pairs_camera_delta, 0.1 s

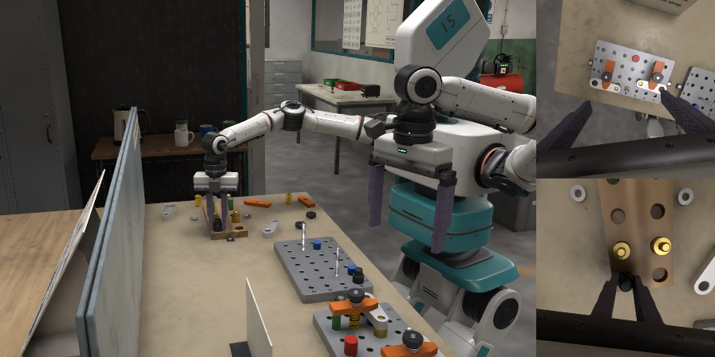R -155 144 1497, 1 95 31, 100 1 -4, 27. L 242 94 860, 0 95 30, -59 -24 77, 128. Base. Camera 1476, 0 -95 -30

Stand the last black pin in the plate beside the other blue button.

R: position x=+0 y=-12 z=-4 grip=-27 | L: position x=+0 y=+0 z=+0 | base forward=+0 left=+0 turn_left=+0.0
